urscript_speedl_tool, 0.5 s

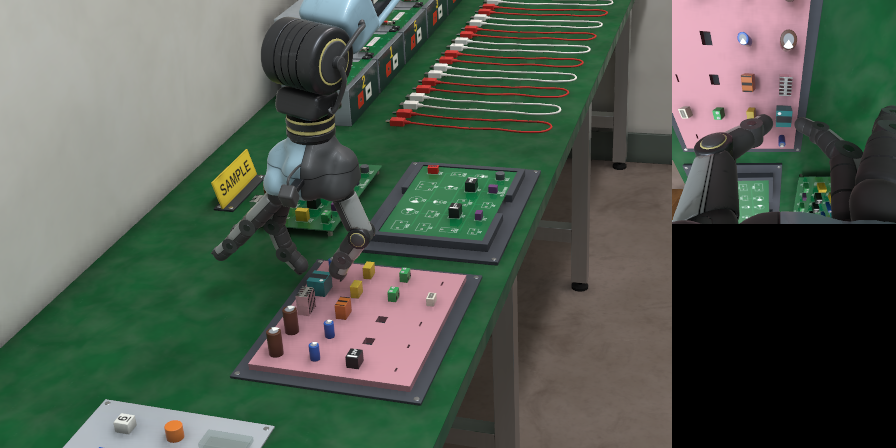R -84 690 1266, -5 100 2, -94 -5 35, 29, tips 0 -28 176, 30 123 159, 0 25 178, -30 124 158. Camera 736, -4 45 89, 100 9 0

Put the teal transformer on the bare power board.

speedl(in_tool([-0.001, 0.000, 0.034, 0.00, 0.00, 0.00]), a=5)
rq_move(206)
set_thumb([0.000, 0.000, 0.000])
set_index([0.000, 0.000, 0.000])
set_middle([0.000, 0.000, 0.000])
set_ring([0.000, 0.000, 0.000])
